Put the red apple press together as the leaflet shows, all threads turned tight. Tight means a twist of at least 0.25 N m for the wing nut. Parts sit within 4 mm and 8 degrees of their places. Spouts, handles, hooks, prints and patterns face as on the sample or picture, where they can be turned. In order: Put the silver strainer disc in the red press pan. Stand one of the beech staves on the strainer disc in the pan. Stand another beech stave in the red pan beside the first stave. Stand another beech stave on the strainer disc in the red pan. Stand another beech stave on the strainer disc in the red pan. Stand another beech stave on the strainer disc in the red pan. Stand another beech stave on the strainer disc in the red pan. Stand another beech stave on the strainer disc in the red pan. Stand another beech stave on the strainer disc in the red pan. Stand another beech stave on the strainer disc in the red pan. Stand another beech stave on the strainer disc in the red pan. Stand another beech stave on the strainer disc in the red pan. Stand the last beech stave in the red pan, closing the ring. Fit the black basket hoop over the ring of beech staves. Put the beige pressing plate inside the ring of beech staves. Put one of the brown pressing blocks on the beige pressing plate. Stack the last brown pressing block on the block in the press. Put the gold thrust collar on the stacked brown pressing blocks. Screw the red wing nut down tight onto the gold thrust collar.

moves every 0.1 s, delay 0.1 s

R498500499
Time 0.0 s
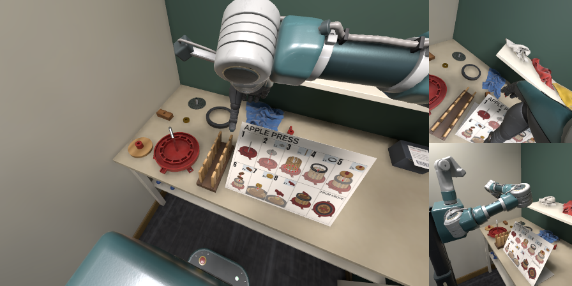C553 R517572327499600499539501592096t515488623i521606624m504606625r487607622l472604602e588527281

hold
Ri501500500r500489501l500498501
Ri502500500m501500500r500458494l502476507
Rm502500500r502436467l506446496
Rm502500500r503448447l507438468
Ri501500500r502476454l504461454
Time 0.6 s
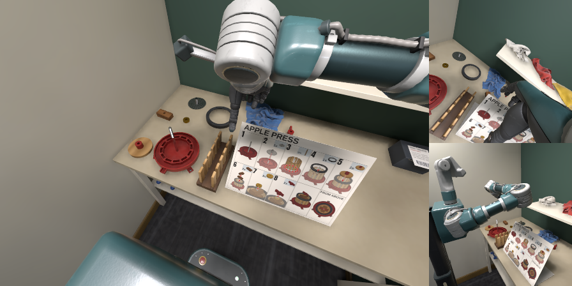C553 R517572327499600499539501592096t515488623i523605624m505606625r488552604l476565606e588527281

Rr501496475l502487462
Rr500500493l500501484
Ri500498501r500500496l501500495
R500501502500502500500t500506501i500491501m500494500l501500497
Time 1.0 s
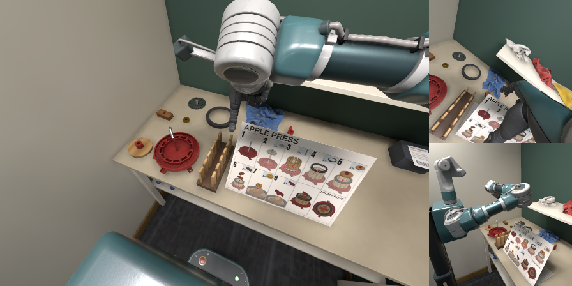C553 R517572327499600499539501592096t515488623i524605624m506606625r490540568l478539562e588527281

R503504507500505501500t500511501i500486501m500488500
R507508513501510501500t500511501i500488500m500488500l500500499
R510511518501514502500t500512500i500490499m500488500
R511512521501516502500t500513500i500489500m500488500
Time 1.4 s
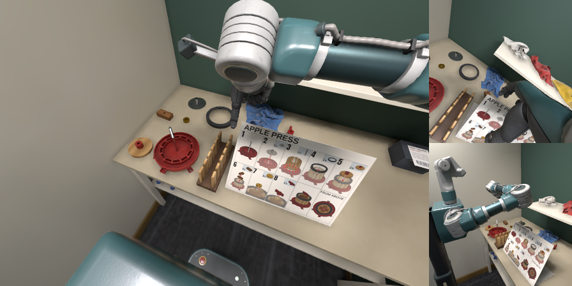C553 R519574330498600500545501589082t515497624i524592626m506596625r490540566l479539560e588529282

R511513521501516503500t500513500i500488500m500488500
R509511518501514502500t500513500i500494500m500488500
R507508513501511501500t500504500i500495500m500495500
R503505508501507501500t500503500i500497500m500495500
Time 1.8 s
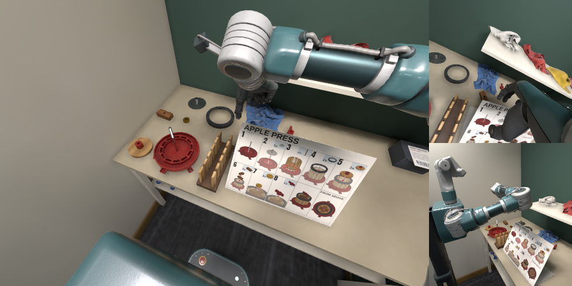C553 R524579339494600501563503577054t515512624i523580625m506582625r490540566l478539560e586532284

Rt500503500i500497500
R499500500t500510499i500496500m500494499r500500499l500500499
Rt500501500i500499500m500499500r500500501l501500500
Rt500508499i500495499m500495499r500500499l501500499
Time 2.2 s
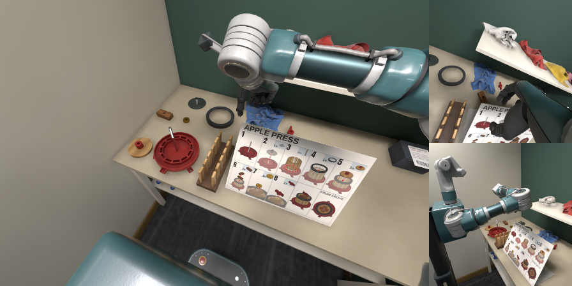C553 R525580341493600503568503573044t515517624i523576625m506577625r490540566l478539560e586533285

Rt500497500i500501500m500501500r500500501l501500500
hold
R497499499
hold
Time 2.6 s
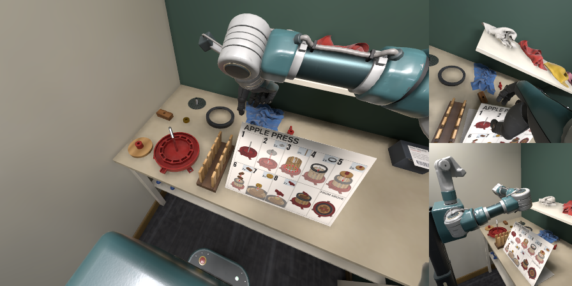C553 R525580341493600503568503573042t515518624i523576625m506575625r490540566l479539559e586533285

R497499499
hold
hold
hold
B505502505
